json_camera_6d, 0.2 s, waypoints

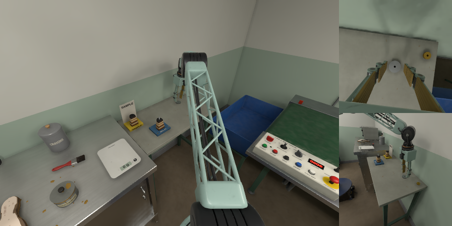R 84 -147 1399, -9 73 68, 75 -40 53, 66. Camera 779, 0 -80 -60
{"arm": {"position": [0.084, -0.147, 1.399], "rotation": [-0.652, -0.560, 0.511, 0.752, -0.398, 0.525], "gripper": 0.066}}

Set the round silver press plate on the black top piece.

{"arm": {"position": [0.083, -0.134, 1.410], "rotation": [-0.652, -0.560, 0.511, 0.753, -0.397, 0.525], "gripper": 0.066}}
